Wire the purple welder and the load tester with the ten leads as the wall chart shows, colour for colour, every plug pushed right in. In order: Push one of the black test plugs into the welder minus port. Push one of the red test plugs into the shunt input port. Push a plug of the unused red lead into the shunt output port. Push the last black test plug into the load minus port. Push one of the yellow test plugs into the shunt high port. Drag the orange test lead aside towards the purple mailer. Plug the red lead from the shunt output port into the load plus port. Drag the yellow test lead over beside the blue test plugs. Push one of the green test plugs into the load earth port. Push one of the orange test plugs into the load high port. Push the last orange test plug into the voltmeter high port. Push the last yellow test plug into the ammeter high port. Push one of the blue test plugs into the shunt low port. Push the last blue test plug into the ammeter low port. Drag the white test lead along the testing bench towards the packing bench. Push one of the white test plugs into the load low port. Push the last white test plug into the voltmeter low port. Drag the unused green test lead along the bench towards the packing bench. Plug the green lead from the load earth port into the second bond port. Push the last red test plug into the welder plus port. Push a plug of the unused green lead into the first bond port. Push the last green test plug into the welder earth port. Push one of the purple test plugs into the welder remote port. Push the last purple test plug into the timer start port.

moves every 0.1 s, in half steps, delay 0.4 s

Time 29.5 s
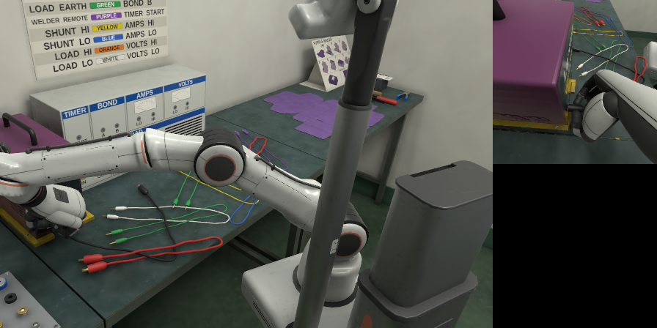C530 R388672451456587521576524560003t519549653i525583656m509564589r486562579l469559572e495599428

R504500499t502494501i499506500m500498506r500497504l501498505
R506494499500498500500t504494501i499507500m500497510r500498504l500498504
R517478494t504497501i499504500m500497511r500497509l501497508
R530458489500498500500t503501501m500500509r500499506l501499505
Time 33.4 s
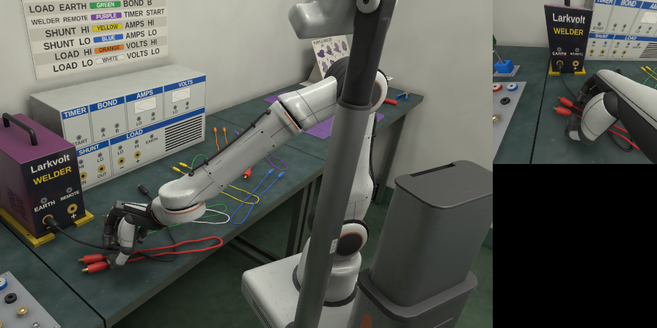C530 R431674430458588479454499589017t524539655i524594657m509562605r486557594l470556585e559560436

R510518488
R507526492
R505532495
R508524488
R513508477
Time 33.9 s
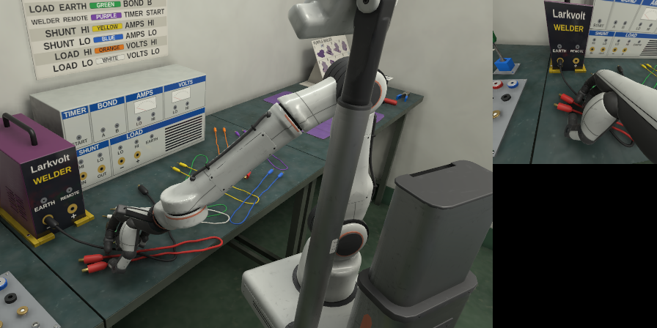C530 R433677428457588478454500589017t524539655i524594657m509562605r486557594l470556585e559561436

R518502471
R520500469l500499500
R520502469
R518500471
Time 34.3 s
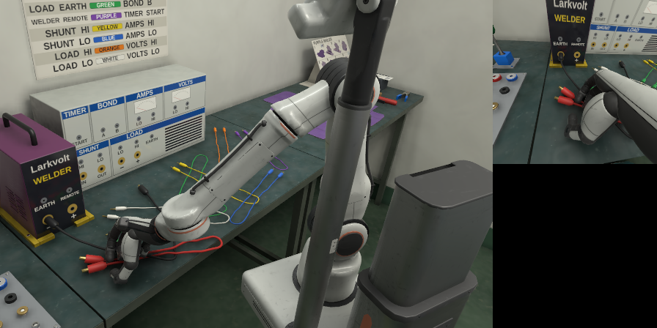C530 R434682425457588478454500589017t524539655i525593656m509562605r486557594l470556585e555561434

R513492485i499499500
R504480507496504501500
R483468534498514498500
R461460557498526500500
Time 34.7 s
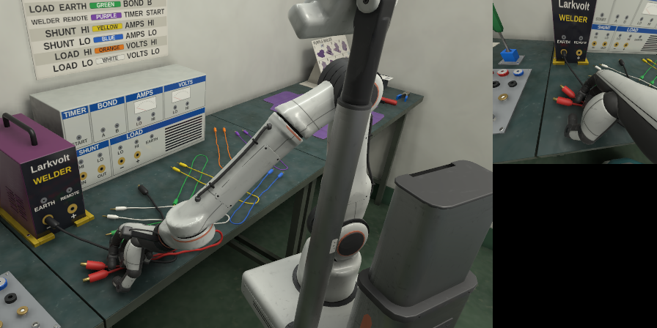C530 R437682419458588479453499588017t524539655i525594656m509562605r486557594l470555585e556561434

R451470566500532500500
R453484565500530500500
R472494541500520500500
R491498516
